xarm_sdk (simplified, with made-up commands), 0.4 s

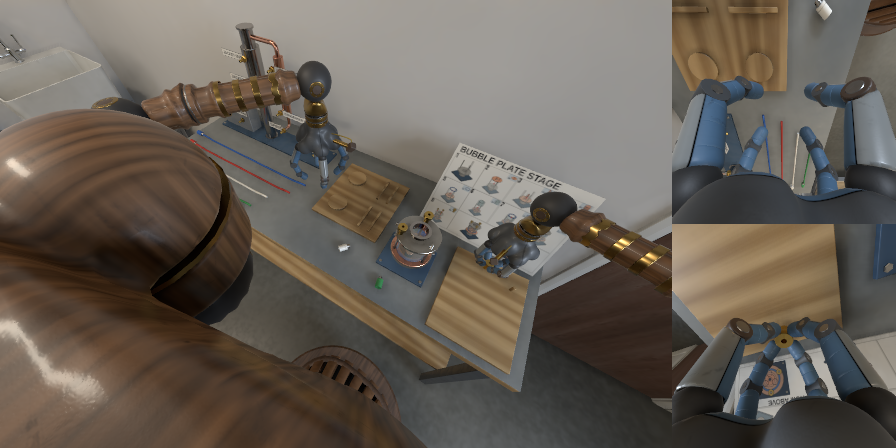R 677 -139 881, 0 -1 -100, 87 49 0, 22, tips 0 -20 179, 20 0 179, 0 21 179, -21 0 179. L 534 448 1048, 0 0 -100, -64 -76 0, 84, tips 0 52 179, 52 0 179, 0 -52 179, -52 0 179. Camera 94 46 1610, 45 35 -82, 61 -79 0
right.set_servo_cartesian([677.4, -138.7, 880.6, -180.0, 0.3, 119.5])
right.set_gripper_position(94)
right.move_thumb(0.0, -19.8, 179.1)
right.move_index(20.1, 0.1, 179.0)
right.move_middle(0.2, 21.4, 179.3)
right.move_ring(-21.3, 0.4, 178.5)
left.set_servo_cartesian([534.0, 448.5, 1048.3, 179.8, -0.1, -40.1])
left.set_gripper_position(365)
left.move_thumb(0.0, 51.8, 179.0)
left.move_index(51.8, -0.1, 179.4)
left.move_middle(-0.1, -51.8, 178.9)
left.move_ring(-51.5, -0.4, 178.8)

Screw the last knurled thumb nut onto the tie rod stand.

right.set_servo_cartesian([671.4, -132.2, 919.7, -179.9, -0.1, 145.9])
right.set_gripper_position(29)
right.move_thumb(0.0, -8.6, 173.0)
right.move_index(4.0, 0.2, 170.7)
right.move_middle(0.3, 4.2, 169.9)
right.move_ring(-7.1, -0.3, 171.3)
left.set_servo_cartesian([533.7, 448.7, 1048.3, 179.8, -0.1, -40.1])
left.set_gripper_position(367)
left.move_index(51.9, -0.2, 179.4)
left.move_middle(-0.1, -52.4, 178.7)
left.move_ring(-51.6, -0.4, 178.8)
